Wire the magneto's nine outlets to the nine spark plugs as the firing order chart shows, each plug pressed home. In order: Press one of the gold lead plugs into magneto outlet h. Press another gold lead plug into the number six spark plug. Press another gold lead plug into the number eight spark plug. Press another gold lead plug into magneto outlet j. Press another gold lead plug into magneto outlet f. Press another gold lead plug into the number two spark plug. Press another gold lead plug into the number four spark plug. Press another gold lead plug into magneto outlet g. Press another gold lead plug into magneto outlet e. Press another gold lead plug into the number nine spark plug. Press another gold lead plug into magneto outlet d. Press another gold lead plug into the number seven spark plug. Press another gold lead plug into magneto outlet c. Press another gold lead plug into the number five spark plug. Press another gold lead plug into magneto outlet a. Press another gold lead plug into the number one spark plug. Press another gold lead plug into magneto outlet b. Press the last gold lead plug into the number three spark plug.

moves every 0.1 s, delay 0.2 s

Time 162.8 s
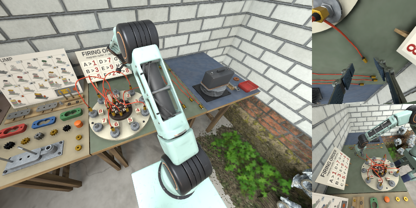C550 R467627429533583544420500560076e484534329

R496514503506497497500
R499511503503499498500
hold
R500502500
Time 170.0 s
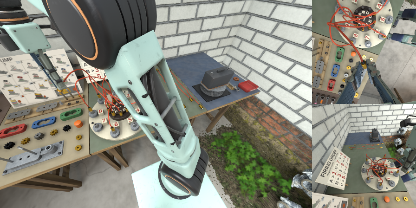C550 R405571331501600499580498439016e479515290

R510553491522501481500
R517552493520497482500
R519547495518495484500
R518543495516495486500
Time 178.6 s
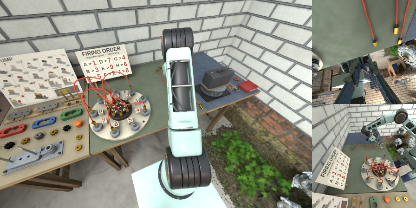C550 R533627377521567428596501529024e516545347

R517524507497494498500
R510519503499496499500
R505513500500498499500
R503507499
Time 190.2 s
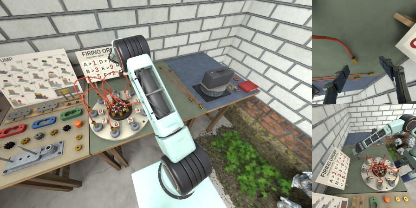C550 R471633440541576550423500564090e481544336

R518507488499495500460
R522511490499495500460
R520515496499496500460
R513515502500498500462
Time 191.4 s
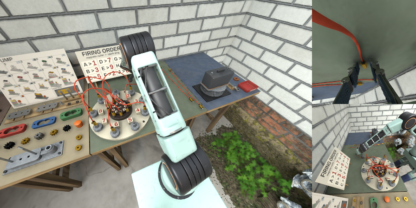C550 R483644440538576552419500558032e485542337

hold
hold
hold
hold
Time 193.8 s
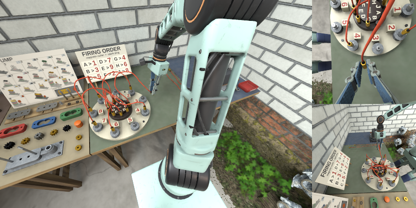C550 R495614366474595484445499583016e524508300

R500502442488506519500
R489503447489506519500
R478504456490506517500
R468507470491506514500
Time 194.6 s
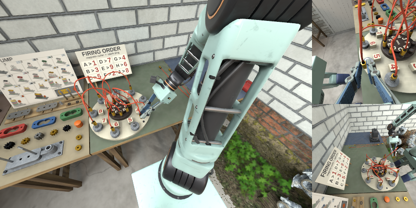C550 R480618333432567470460500592016e527506295

R487510497
R494505499500500501500
R498502499
hold
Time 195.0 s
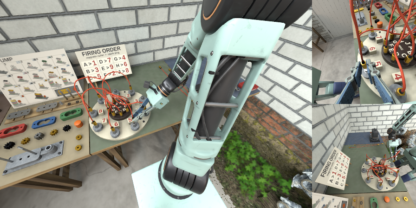C550 R473622331429564471462500592016e528507299

hold
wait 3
R501503500
R501507501
R501507501
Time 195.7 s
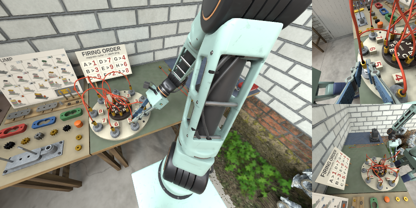C550 R473622331429564470462500592016e528508299

R500506500
R500507500
R500509500
R500510500501500499500
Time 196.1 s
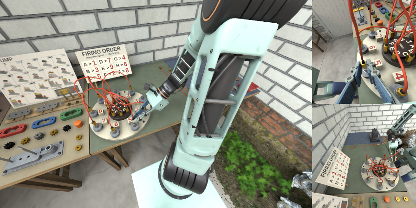C550 R473625332429564471462500592016e529509302

R500513500502500497500
R500514500
R500514500501500496500
hold
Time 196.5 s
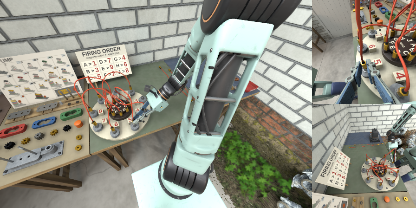C550 R473628332429564471462499592016e530510305

hold
hold
hold
hold
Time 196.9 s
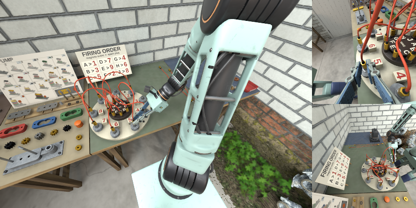C550 R473628332429564471462500592016e529510305

hold
hold
hold
hold
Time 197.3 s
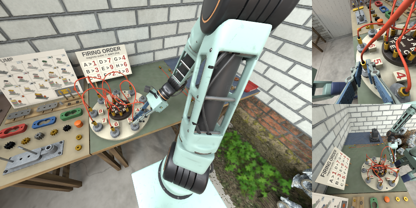C550 R473628332429564471462500592016e529510305

hold
hold
hold
R501505500501500498500
R501499500500501499500
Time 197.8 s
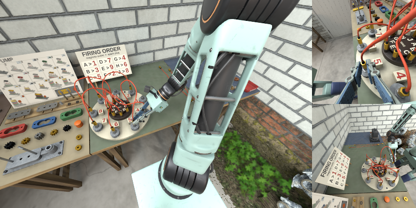C550 R473628332429564471462500592016e529510305

R501498500
R501498500500500500500
hold
hold
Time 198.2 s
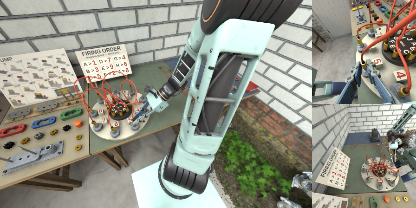C550 R474627331429564471462500593016e530509303

R500500500500500500500
hold
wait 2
R500500500500500500510
R500500500500500500508
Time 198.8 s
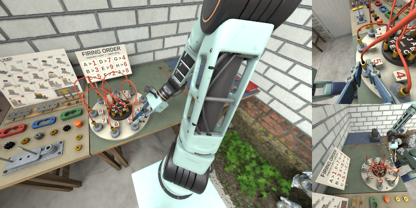C550 R473628331429564471462500593016e529509303

hold
hold
R503498501
R511491504
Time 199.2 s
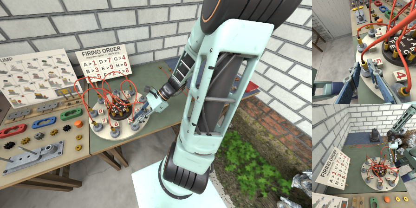C550 R473627331429564471462500593024e529509303

R520483508500501499500
R527476511
R533471514501502499500
R538468517501503497500
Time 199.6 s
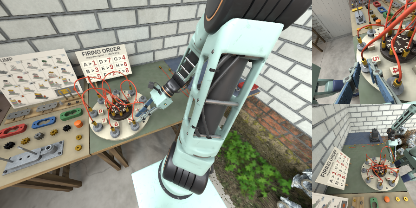C550 R481620334429565472463500593024e529507298

R542470522501504494500
R542480529502507491500
R542491535504511487500
R539501538504514484500
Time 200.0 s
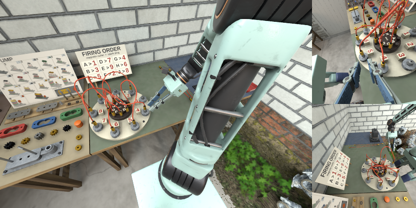C550 R499608344433572479471500596024e529505291

R534507538503515482500
R532511538502516480500
R531513536502516479500
R529512531501517479500
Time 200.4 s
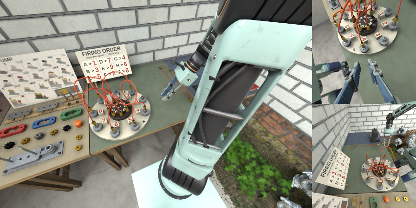C550 R515610360452588496493501600024e528505290

R529511528500519479500
R529510524498520478500
R528509522496520478500
R527508519494520479500
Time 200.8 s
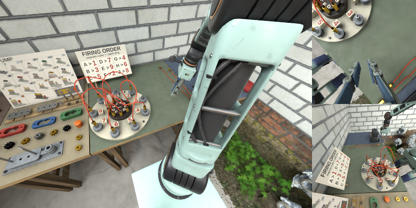C550 R528615372481598503520501598024e527506294

R526508515493520479500
R526509514491520479500
R526509511490520481500
R527511509488520482500
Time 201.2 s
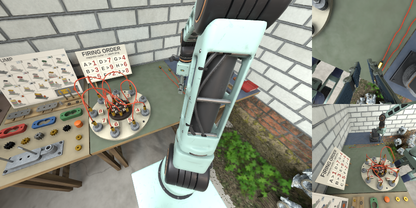C550 R540618380512599492549501587024e525510307

R528512507487520482500
R527514505485519483500
R527516502484518485500
R526518499484518486500
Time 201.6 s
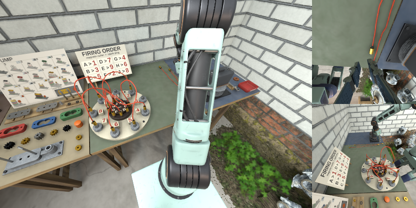C550 R552623383530589466573501568024e523523327

R524519497485516488500
R521518496486513491500
R519517495488511493500
R516517494490509494500
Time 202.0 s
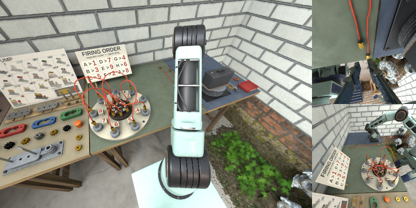C550 R563631382533572439588500548024e525544346

R511516495493506496500
R507514495496504498500
R505511496498502499500
hold
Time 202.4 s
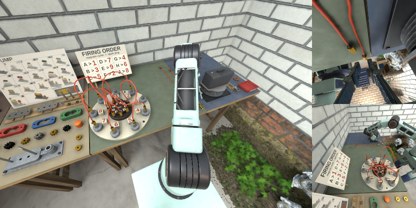C550 R568637380530563428592500539024e528556352

hold
hold
R501501501
R502502501499500500500
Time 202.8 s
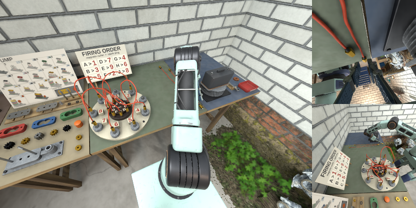C550 R569639379530562427593500538024e528558353

R504506496
R506509490
R506509487
R504508489
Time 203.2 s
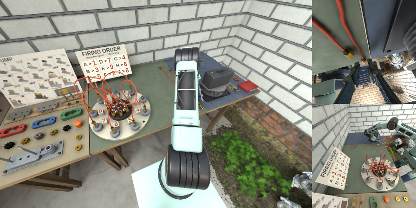C550 R570641377530561427593500538024e529559353

R503508493
R502506496
R501504498
hold
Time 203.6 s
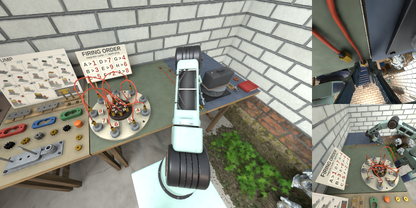C550 R572645374530561427593500538024e529557353

R500501500500500500476
hold
hold
hold
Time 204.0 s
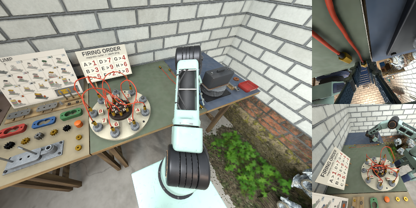C550 R572645374530561427593500538015e530557353

hold
hold
hold
hold
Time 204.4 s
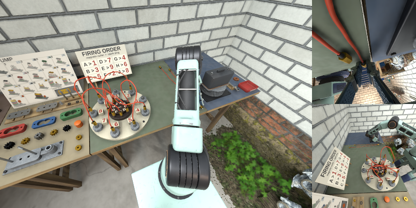C550 R572645374530561427593500538014e530557353

R495491500502498501500
R487481500503496501500
R475476500506493503500
R464478500508489505500
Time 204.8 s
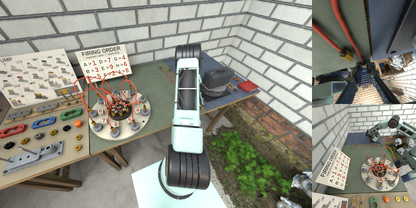C550 R569641374531563429592500540014e527552350

R455479500510486506500
R449480501512485508500e482454463
R447482501512484510500e487459461
R448483501512484511500
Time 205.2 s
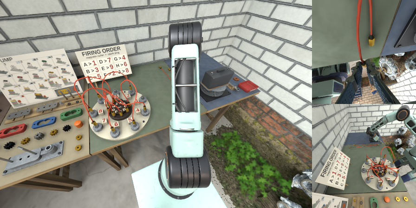C550 R550632374538576447581500558014e518532337

R447484503511484512500
R447485503511484512500
R447486504511484514500
R449486504510484515500
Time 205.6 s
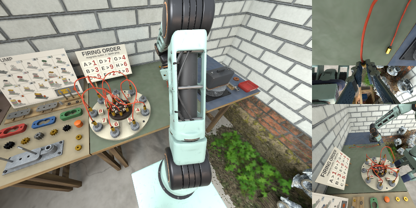C550 R527624375535590472564500577014e514517319

R449487506509483517500
R449489506508483517500
R449490506507484518500
R450492506507484519500
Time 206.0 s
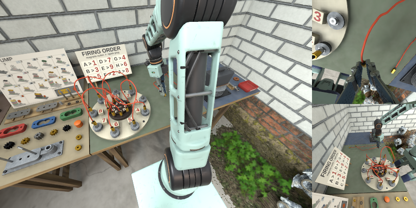C550 R504619377517598492542500591014e514511307

R451493506506483521500
R451495505505483521500
R451497505503484522500
R452499504502484522500
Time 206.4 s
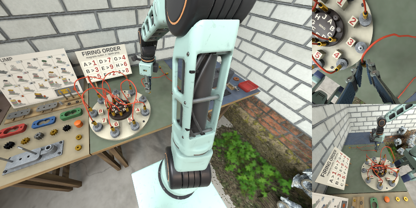C550 R482615379488599502518500598014e516509303

R453500503501484522500
R456503499500485521500
R460506495499487519500
R466509493498490516500
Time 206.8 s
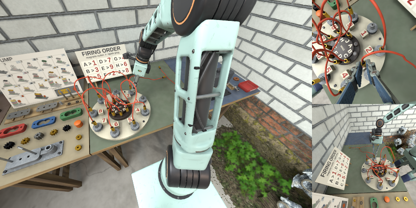C550 R461615379458591497493500600014e520511309

R472511492498492513500
R478513493498494510500
R485513494499496506500
R490512496499498503500
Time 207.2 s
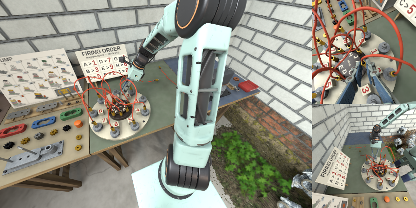C550 R449620376442581488480500598014e523517318

R495507498
hold
hold
R501504500
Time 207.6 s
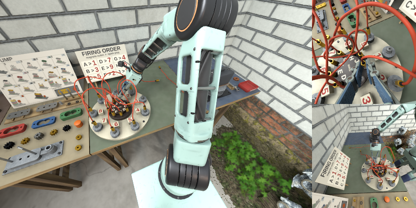C550 R446623375440579487479500598014e523519321

R500508500
R500508501
R500505500501500500500
R500506500
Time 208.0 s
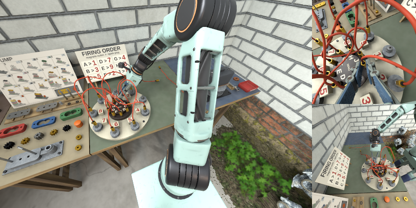C550 R446625375440579487479500598014e523520323

R500509500
R501512500500500499500
R501514500500500498500
R501517500500500496500
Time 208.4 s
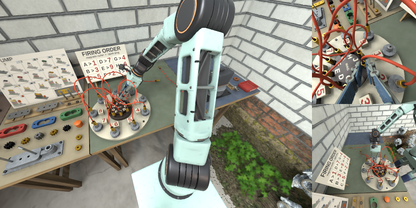C550 R446628376439579487479499598014e523520324

R501516500
hold
R501516500500500496500
hold
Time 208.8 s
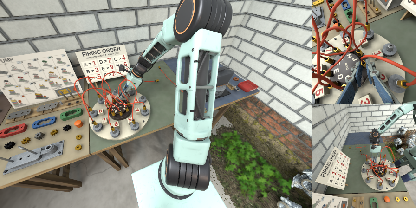C550 R445629376440579488479499598014e523521326

hold
hold
R501508500500500498500
R501500500499500500500
R500499500
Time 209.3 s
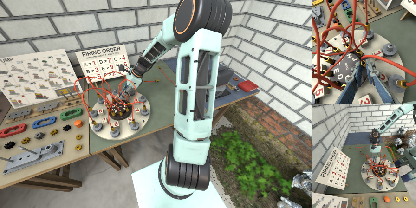C550 R445628376440579488478499598014e523521325

R500498500
hold
hold
R500500500
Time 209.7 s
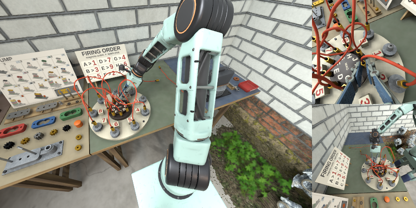C550 R446628375440579487479500598014e524520324

hold
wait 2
R500500500500500500510
hold
hold
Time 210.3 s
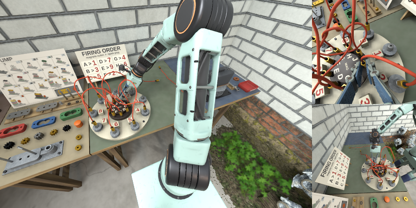C550 R446628375440579487478500598015e523521324

hold
R503497500
R509490502500500499500
R516481504501500497500
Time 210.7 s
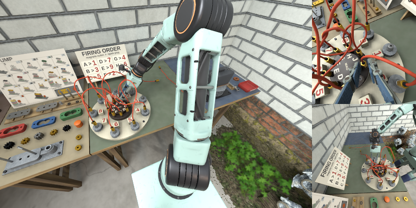C550 R446628375440579487478500598024e524520324

R523475508502500494500
R529472511502499488500
R532472515503499482500
R531478521505500478500
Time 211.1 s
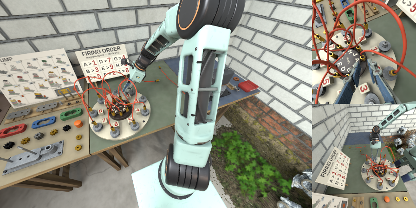C550 R456618379449585489478500598024e522515316

R530488529506501475500
R526499535505501474500
R522506539505501474500
R519510541506501474500
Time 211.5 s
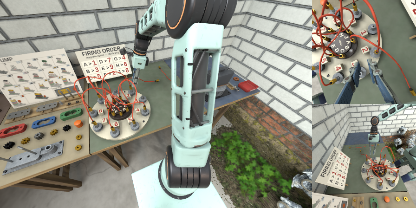C550 R469611390481598496479500598024e515516317

R515514541506501474500
R513517541506502473500
R512519540506502473500
R511519539506502474540
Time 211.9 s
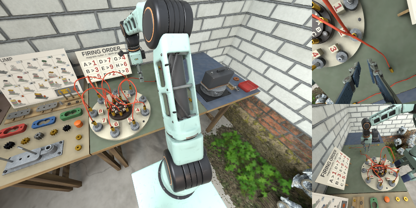C550 R476617408519598503481500598024e501527329

R510519537505501476540
R509518533504501478540
R509517529504501480534
R508517525504501483500
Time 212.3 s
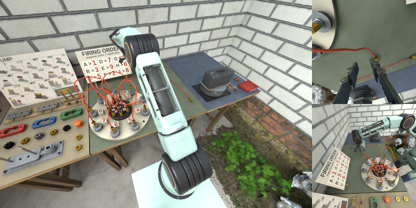C550 R481624424552585508484501599049e485550341

R507516520503501486500
R506515514502500490500
R506514509501500494500
R504510505501500496500
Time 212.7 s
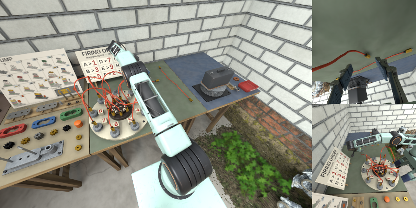C550 R485631432569572509486500599070e478576348

R502506503
hold
hold
hold
